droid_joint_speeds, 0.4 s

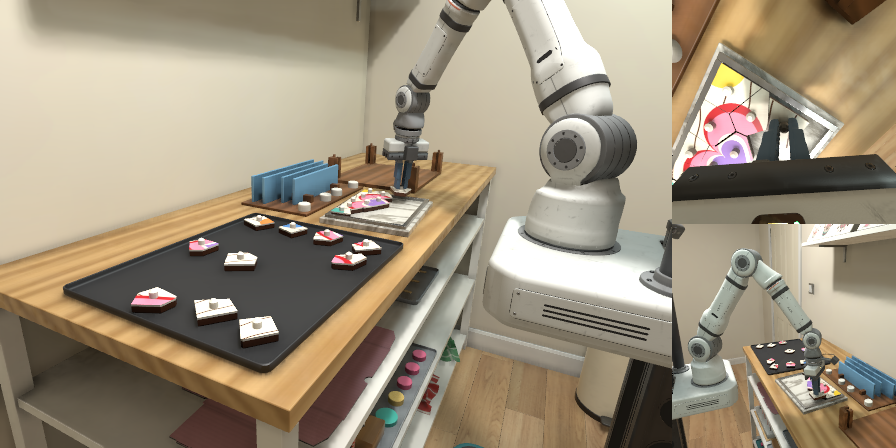R joints 33 28 117 -2 29 17, 465 -269 942, 8 -7 -99, -74 -67 -1, 11. Torso joints 538. Base. Camera 107 847 1200, 42 -85 -31, -89 -45 4

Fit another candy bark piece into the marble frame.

[0.00, 0.07, 0.00, -0.01, -0.07, 0.01, 1.00, 0.000, 0.000, 0.000, 0.000]
